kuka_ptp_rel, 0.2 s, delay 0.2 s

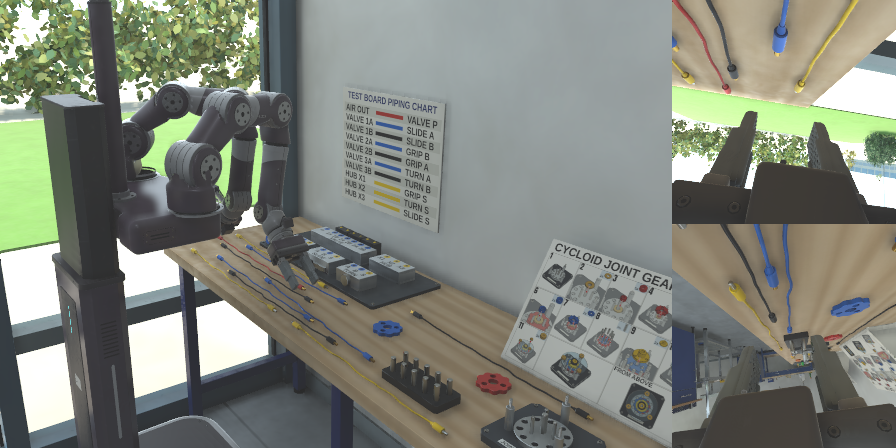R joints -18 48 35 110 -82 48 16, 309 -282 843, -1 -77 -64, 100 -2 0, 50. L joints -30 48 35 104 -66 47 8, 308 218 838, 0 76 -65, -100 1 2, 50. Torso joints 742. Base. Camera -576 -1581 1517, 57 76 -31, 80 -60 1

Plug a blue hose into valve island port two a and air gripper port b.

R: PTP_REL {A1 0.44, A2 0.45, A3 -0.38, A4 -0.51, A5 0.12, A6 0.06, A7 -0.85}
L: PTP_REL {A1 0.19, A2 0.51, A3 -0.49, A4 -0.54, A5 0.44, A6 0.27, A7 -0.93}
SET_base({forward -0.7, left 0.1, turn_left 0.07})
